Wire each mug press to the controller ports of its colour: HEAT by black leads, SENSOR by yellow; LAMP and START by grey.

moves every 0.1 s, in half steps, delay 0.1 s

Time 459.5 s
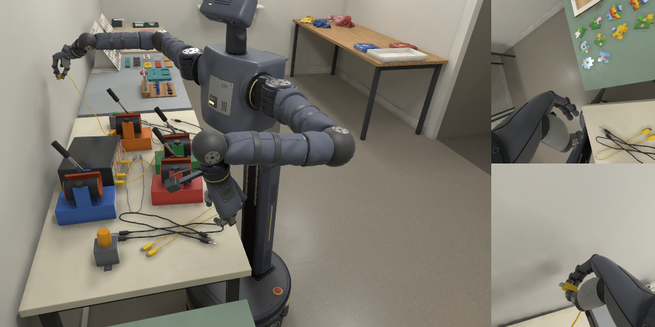C532 R299637655470595499410472533006t513535624i522556626m506558625r490543556l478541551e411601676 L487645432475574562437438548028t515475624i524431626m506432625r490460566l478461560e558604444

hold
hold
hold
hold
hold
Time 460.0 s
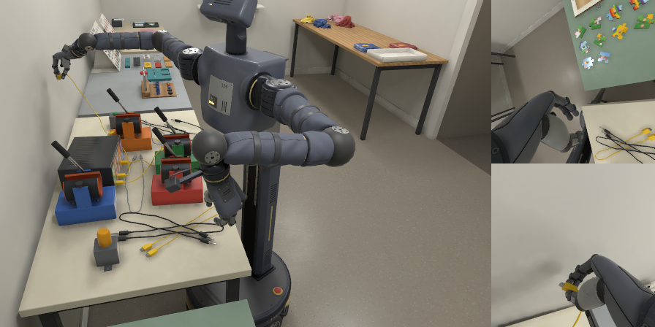C532 R299637655470595499410472533006t513535624i522556626m506558625r490543556l478541551e411601676 L487645432475574562437438548028t515475624i524431626m506432625r490460566l478461560e558604444

hold
hold
hold
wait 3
R501502497
R507508482500502496500
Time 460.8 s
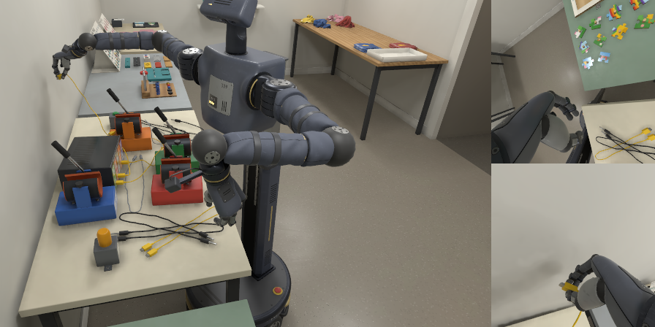C532 R299637655470595499410472533006t513535624i522556626m506558625r490543556l478541551e411601676 L487645432475574562437438548028t515475624i524431626m506432625r490460566l478461560e558604444

R514516461499504494500e492510497
R518524442497504493500
R522530430496506491500
R526536425497506488500
R525536428495506489500
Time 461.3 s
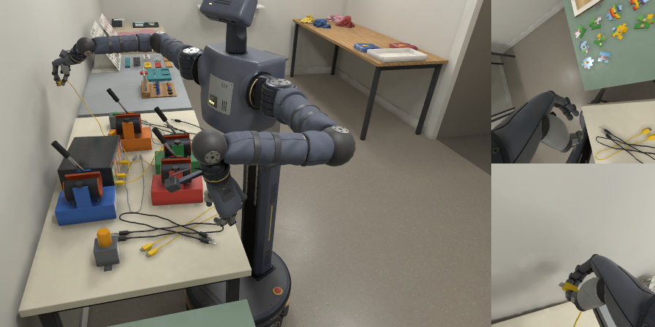C532 R303643643476597498410478537006t513535624i522556626m506558625r490543556l478541551e409603674 L487645432475574562437439548028t515475624i524431626m506432625r490460566l478461560e558603444

R522546436495506489500
R517558449495506489500
R510572474495506489500
R502582495495508489500
R498584510495508489500
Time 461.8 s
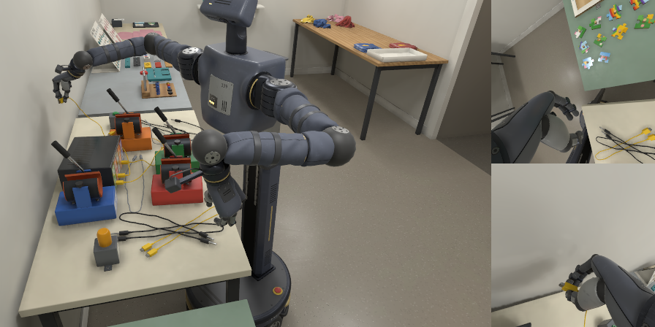C532 R309659628486599495411490543006t513535624i522556626m506558625r490543556l478541551e401603669 L487645432475574562437438548028t515475624i524431626m506432625r490460566l478461560e558603444

R496584515495506489500
R493582518496506491500
R492582521494506492500
R492580527
R493578534499502498500
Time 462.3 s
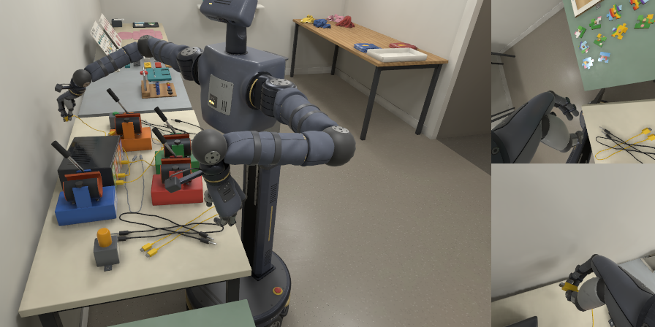C532 R307680632495599492413499549006t513535624i522556626m506558625r490543556l478541551e397605665 L487645432475574562437438548028t515475624i524431626m506432625r490460566l478461560e558603444

R492576536
R490572542
R489568546
R490564552
R489558555
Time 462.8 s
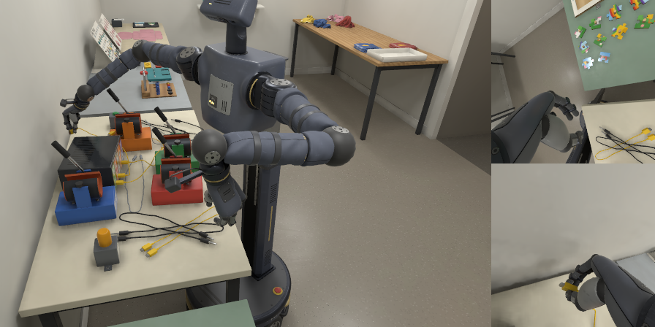C532 R305700642496599491413501549006t513535624i522556626m506558625r490543556l478541551e393610660 L487645432475574562437438548028t515475624i524431626m506432625r490460566l478461560e558603444

R489552555
R490546552
R491544545
R496544532e484528472
R504544514t504522492
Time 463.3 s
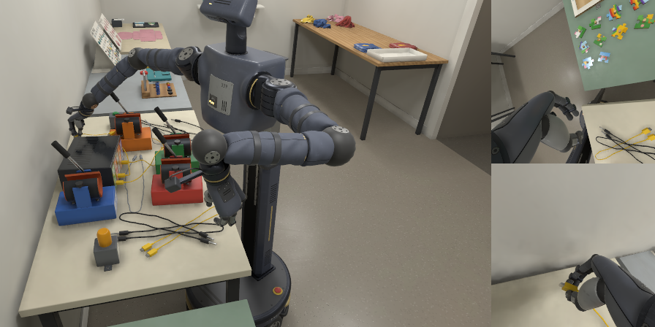C532 R302716657496599491413501549006t513535624i522556626m506558625r490543556l478541551e388618652 L487645432475574562437438548028t515475624i524431626m506432625r490460566l478461560e558603444

R509536492
R517528475
R517518469
R516510471
R510506483
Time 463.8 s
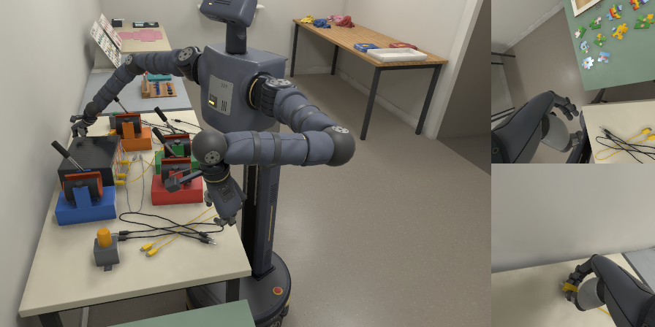C532 R305724653495599491413500549006t513535624i522555626m506558625r490543556l478541551e387621651 L487645432475574562437438548028t515475624i524431626m506432625r490460566l478461560e558603444

hold
hold
Rt503518494i499488495m500493497
Rt501506498i500496498m500498499
Rt500499500i500501500m500501500
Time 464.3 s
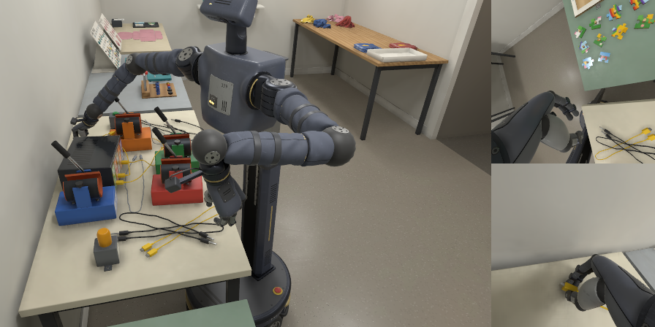C532 R306724652495599491413500549007t513535624i523555625m506558625r490543556l478541551e387621651 L487645432475574562437438548028t515475624i524431626m506432625r490460566l478461560e558603444

Rt500498500i499503500m500502500
Rt500497500i499503500m500503500
Rt500496500i499504500m500504500
Rt501489500i500513500m500512500r500498503l500500503
Ri501513500m500512500r500497504l500499503
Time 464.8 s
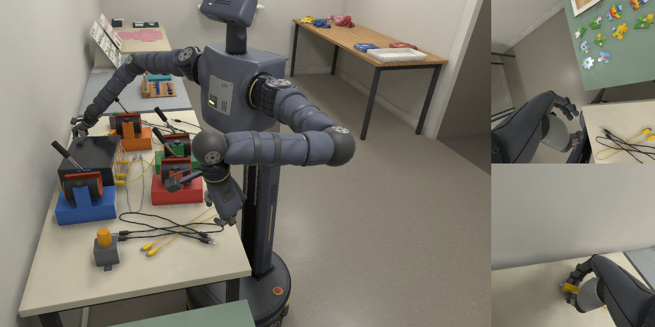C532 R306724652495599491413500549014t513531624i522559625m506561625r490543556l478541551e387621651 L487645432475574562437438548028t515475624i524431626m506432625r490460566l478461560e558603444

Rr500498506l501498506
Rt501497500i501504500l500499504
Rt501499500l500500503
Ri501501500r500500502l500500502
Rr500500502
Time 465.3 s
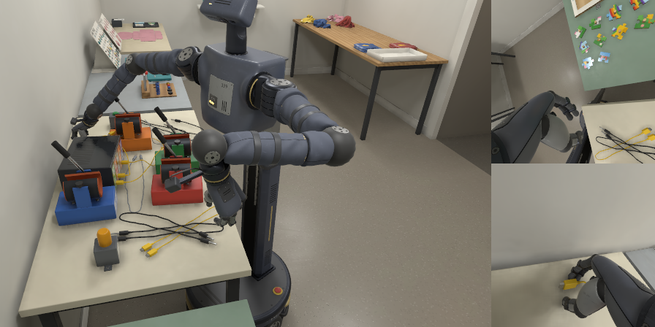C532 R306724652495600491413500549036t515521624i523572625m506573625r490540563l478540558e387621651 L487645432475574562437438548028t515475624i524431626m506432625r490460566l478461560e558603444

R500498500r500500502
R500496500r500500502l501500501
R500496500m501500500
R500494500t500502500i500498500m501497500
R502482499500506500500t501509498i500496499
R503470501500512500500t500502500i500498500
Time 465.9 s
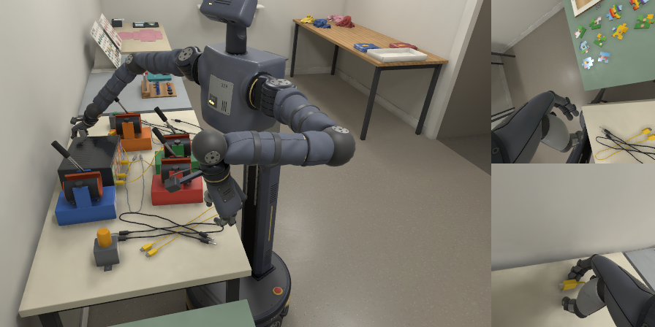C532 R306723652495600491413500550035t515522624i524572625m507572625r490540566l479540559e388619652 L487645432475574562437439548028t515475624i524431626m506432625r490460566l478461560e558603444

R509464505500516500500t501510498i499495499m499496499r500500499
R518464512500518500500t500497501i500501501m500500501r500500501
R523466514500518500500m500501501
R524470516500516500500r500500501
R523476514500514500500i500501500
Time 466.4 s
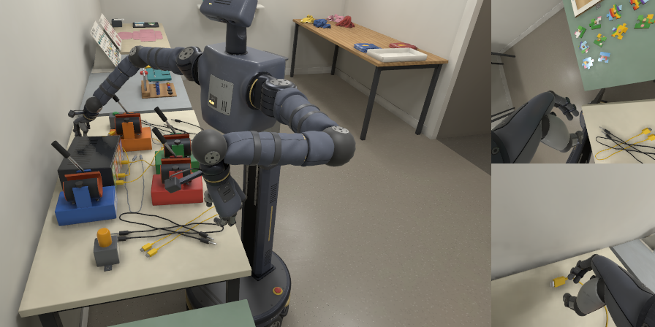C532 R309715654494600492421500561029t515526624i523570626m506570625r490540566l479540559e391614657 L487645432475574562437438548028t515475624i524431626m506432625r490460566l478461560e558603444

R518480512500512500500
R509490507
hold
hold
hold
hold
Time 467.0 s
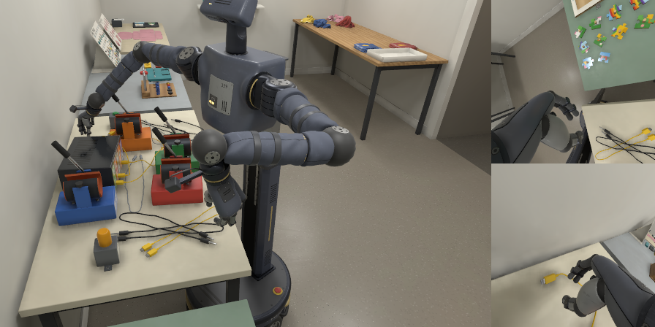C532 R313711656493600493426500568032t515524625i523571626m507571626r490540566l479540559e393610661 L487645432475574562437439548028t515475624i524431626m506432625r490460566l478461560e558603444

hold
R492504497503486501500t500498500i500502500m500502500
R482510493507472501500
R476516489511464504500
R472518486511462506500
R473518488511460506500
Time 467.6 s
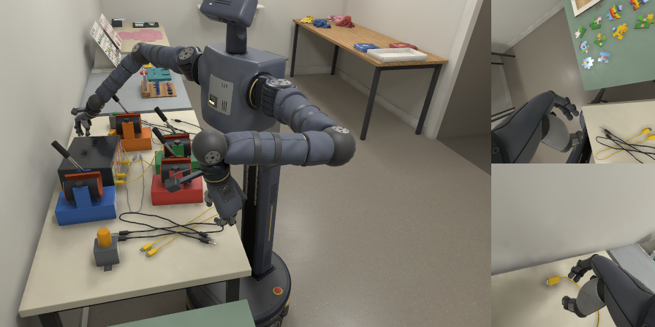C532 R310713655493600496416496554035t515522625i523572626m507572626r490540566l479540559e392612659 L487645432475574562437438548028t515475624i524431626m506432625r490460566l478461560e558603444

R474520490511458506500
R479524492510458509500
R485528491508462509500
R492526492505474507500
R497524497503486503500
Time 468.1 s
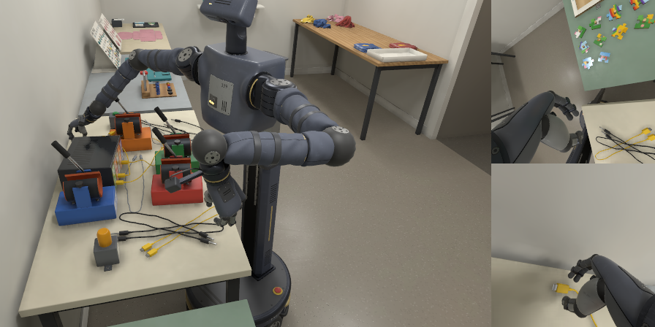C532 R303719652486599502403486518036t515522625i523573626m507573626r490540566l479540559e390618655 L487645432475574562437438548028t515475624i524431626m506432625r490460566l478461560e558603444

R498522501
R501518502t500505500i500495500m500495500
R500510500t500506500i500494500m500494500
Ri500494500m500494500
Rt500505500i500494500m500494500
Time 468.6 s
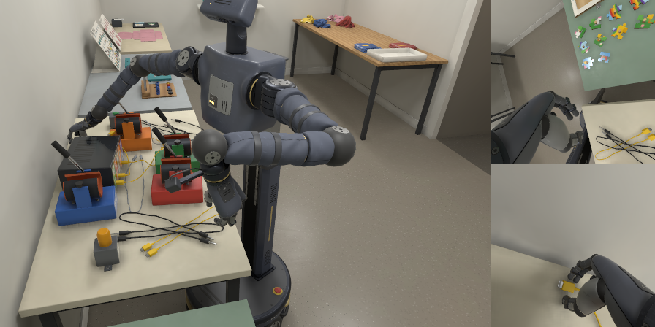C532 R303724652485599503402485512027t515526625i524568626m507568626r490540566l479540559e391624654 L488645432475574562437438548028t515475624i524431626m506432625r490460566l478461560e558603444

Rt500505500i500494500m500494500
Ri500494500m500494500
Rt500500499i500493500m500499500
Rt500501500i500496500m500498499
Rt500506499i500498499m500496498r500500499
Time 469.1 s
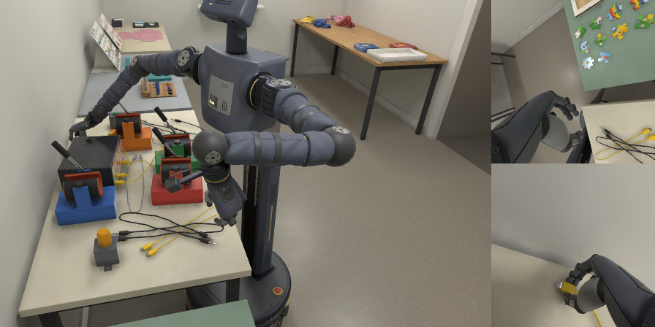C532 R303724652485599503402485512018t515529625i524560626m507563626r490540566l479540559e391624654 L488645432475574562437438548028t515475624i524431626m506432625r490460566l478461560e558603444

Rt501511498i499498498m499494498r500500497l500500498
Rt501512497i499497498m499494498
Ri499495498m499494498r500500497l500500497
Rr500500497
Rm500493497r500500497l501501498
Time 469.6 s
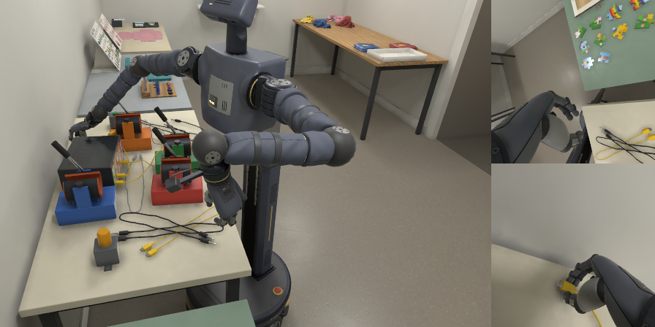C532 R303724652485599503402485512014t516531624i524560625m506562626r490540562l479540556e391624654 L487645432475574562437438548028t515475624i524431626m506432625r490460566l478461560e558603444

Rr500500497l501501498
hold
Rt500509498r500500497l500500498
hold
Rm500494498r500501497l500500498
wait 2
Rr499501499l500501499
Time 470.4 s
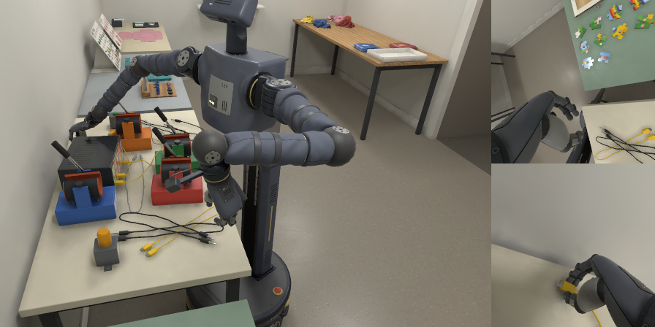C532 R303724652485599503402485512014t515531624i524560625m506562626r491541557l479541552e391624654 L487645432475574562437438548028t515475624i524431626m506432625r490460566l478461560e558603444

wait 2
R502500495496504495500r500502499
R503500488490508491500e494492496
R504498483486512489500e493490494
R506500484488512488500e489488490
R508500483488512488500e488486488
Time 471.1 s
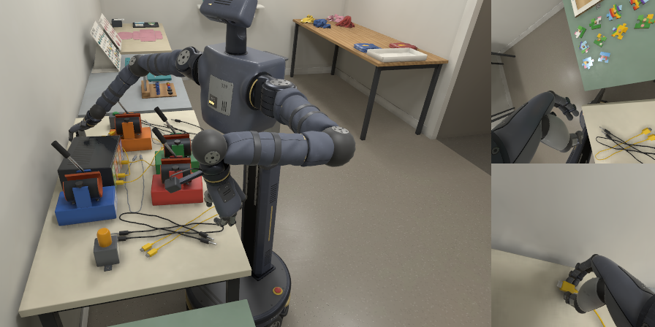C532 R304724650490600497402491518015t515531624i524559625m506562626r490543556l478542551e389623653 L487645432475574562437439548028t515475624i524431626m506432625r490460566l478461560e558604444

R508502483486512489500
R504504489
R501504497497502497500
R502506499
hold
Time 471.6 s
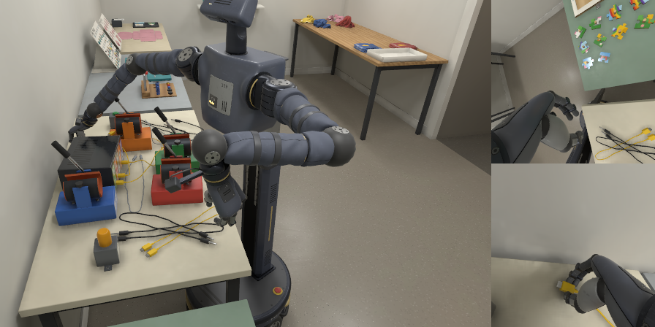C532 R305724647497599490403500525014t515531624i524559625m506562626r490543556l478542551e387621651 L487645432475574562437438548028t515475624i524431626m506432625r490460566l478461560e558603444

hold
hold
hold
R500506500t499509498i499496499
R500508500t499508498m500495498
R502510499t499507498i500497499r500500501
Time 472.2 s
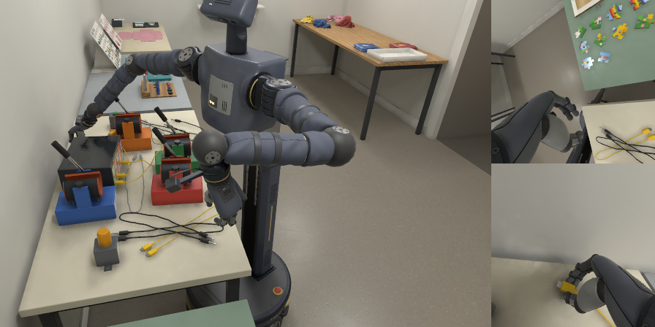C532 R305724647497599490403500525014t515531624i523559625m506561625r490543556l478542551e387621651 L487645432475574562437438548028t515475624i524431626m506432625r490460566l478461560e558603444

Rm500496499
R502510499r500499501l500500501
Rm500497500r500499501
Rt500507498
Ri499498500r500500501l501499501
R502512499
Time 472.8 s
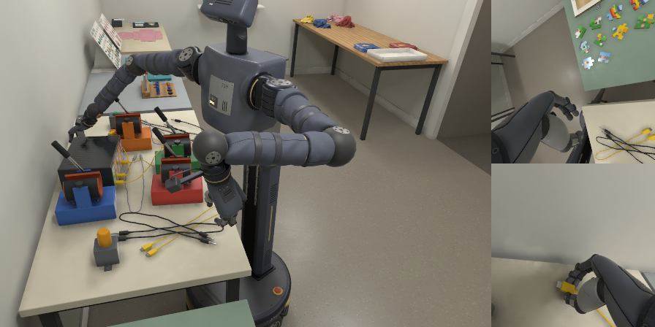C532 R305725647497599490403500526014t515530624i524559625m507561625r490542557l478542552e387622650 L488645432475574562437438548028t515475624i524431626m506432625r490460566l478461560e558603444

Rm500498500
hold
hold
R504508498t501514496i499495498m499495499r500499501l500500501
R504504498t502524491i498490496m499491497
Rt503531487i498486494m499486495r499500500l500501500
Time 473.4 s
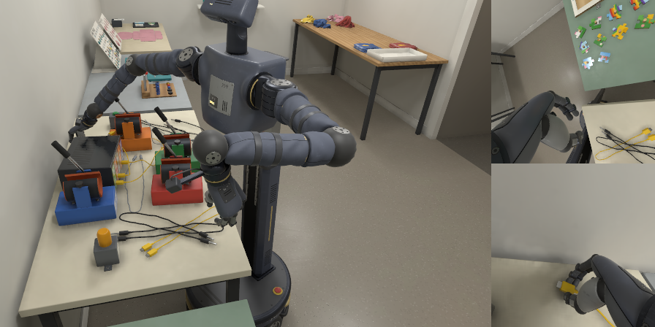C532 R305725647497599490403500525014t515530624i523559625m507561625r490542558l479541553e387622650 L488645432475574562437438548028t515475624i524431626m506432625r490460566l478461560e558604444

R503504501i498485494m499486494r499501498l500501498
hold
Rm499485494r500501498
hold
hold
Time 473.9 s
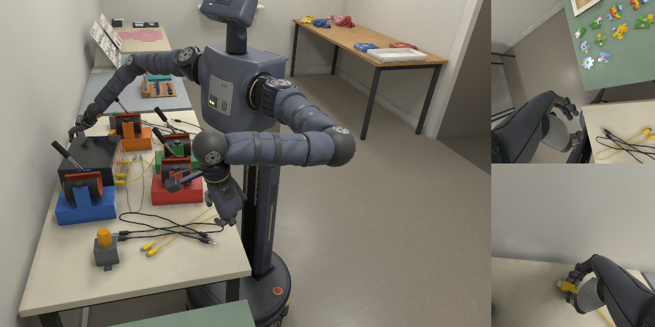C532 R305724647497599490403500525012t515532624i524558625m506561625r490543557l478542551e387621651 L487645432475574562437438548028t515475624i524431626m506432625r490460566l478461560e558604444

R502504499
hold
hold
R504482498499502498500
R510458498499508498500
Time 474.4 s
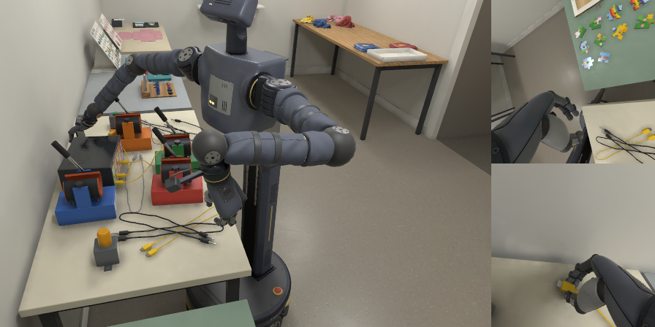C532 R305724647498599490403500525012t515532624i524558625m506561625r490543556l478542551e387621651 L487645432475574562437438548028t515475624i524431626m506432625r490460566l478461560e558603444

R525438493500526500500
R542430486500542500500
R553428481501552502500
R562432477500560500500
R568436475500566500500
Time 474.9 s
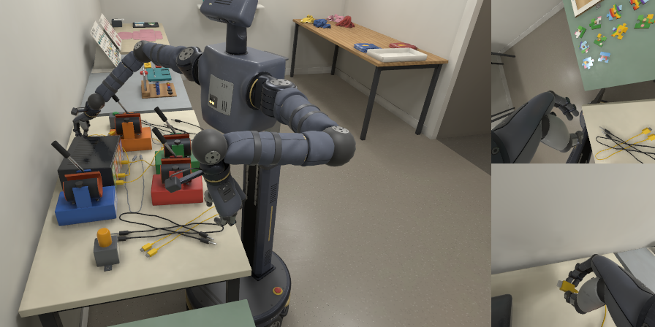C532 R315707644494599491417500556012t515532624i524558625m506561626r490543556l478542551e394610661 L487645432475574562437438548028t515475624i524431626m506432625r490460566l478461560e558603444

R570442476499568498500
R575444476499568498500
R580448474499566498500
R588454471499566498500
R599460466499566498500
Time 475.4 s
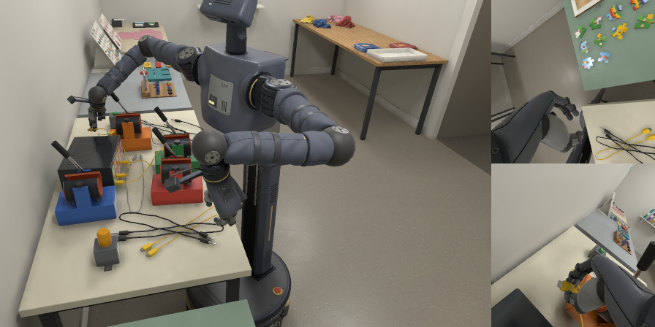C532 R335692637489599496465500594012t515532624i524558625m506561626r490543556l478542551e398605666 L487645432475574562437439548028t515475624i524431626m506432625r490460566l478461560e558603444

R608472462501558497500
R612486458500546496500
R615496454498528496500
R615502454499514498500
R602518464501494497500
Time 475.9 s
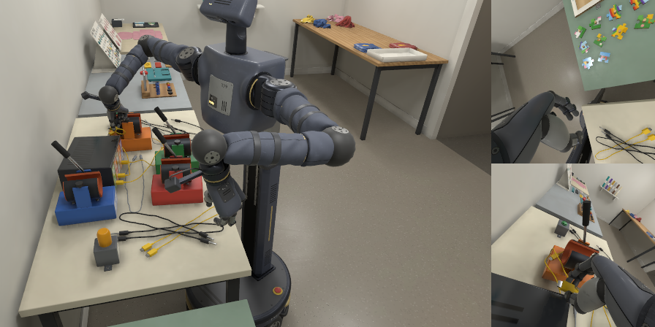C532 R364686627488599500505501600012t515532624i524558625m506561626r490543556l478542551e398605666 L487645432475574562437439548028t515475624i524431626m506432625r490460566l478461560e558603444

R580536474500476496500
R551542487498472496500
R524538496499474498500
R509526500499482498500
hold
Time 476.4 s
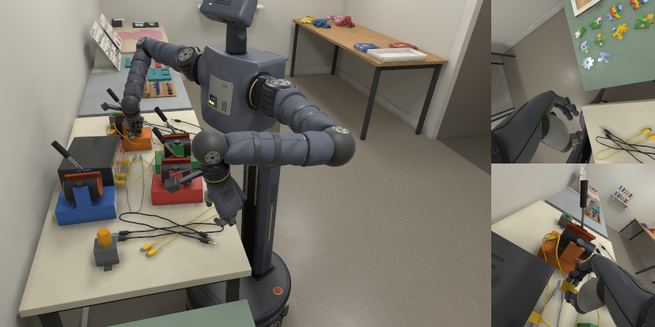C532 R379694622489599498485500599012t515532624i524558625m506561626r490543556l478542551e397607664 L487645432475574562437438548028t515475624i524431626m506432625r490460566l478461560e558603444

hold
hold
R499500498
hold
R497500499 B499500500
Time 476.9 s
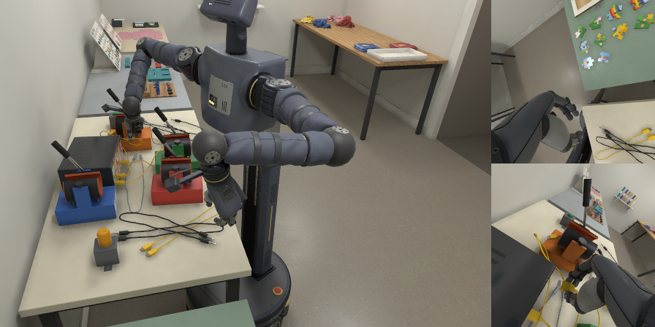C532 R379695622490599498484501599012t515532624i524558625m506561626r490543556l478542551e396607664 L487645432475574562437438548028t515475624i524431626m506432625r490460566l478461560e558603444

R497500497 B498500500
R496500495 B497500500
R496498495t504529488i497484493m499485492 B496500500
R493498494 B495500500
R492500492 B494500500
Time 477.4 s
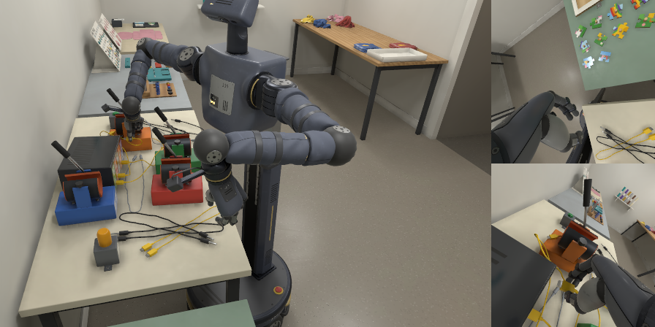C532 R379695622490599498484501599012t515532624i524558625m506561625r490543556l478542551e397607664 L488645433475574562437438548028t515475624i524431626m506432625r490460566l478461560e559603445

R490500491 B493500500
R490500491 B493500500
R489500490 B492500500
R486500489 B491500500
R485500487 B490500500
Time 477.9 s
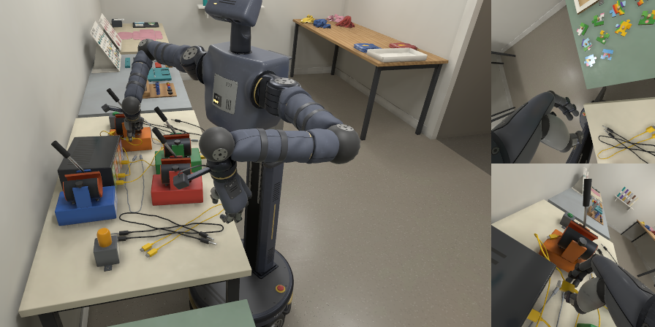C532 R379695622490599498484501599012t515532624i525558625m506560625r490543556l478542551e398609665 L491645436475574562437438548028t515475624i524431626m506432625r490460566l478461560e561603448

R485500487 B490500500
R485500485 B489500500
R484500483 B488500500
R482500484 B487500500
R482498484 B487500500
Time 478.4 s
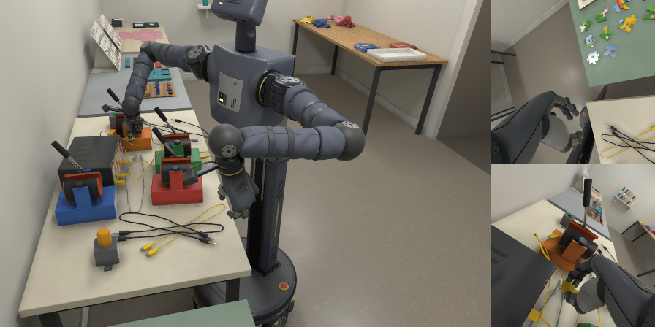C532 R379695622490599498484501599012t515532624i525558625m506560625r490543556l478542551e400612666 L496645440475574562437439548028t515475624i524431626m506432625r490460566l478461560e567603452

R481498482e486504482 B487500500
R479500481 B486500500
R476500480 B485500500
R478500479 B485500500
R478500479 B485500500
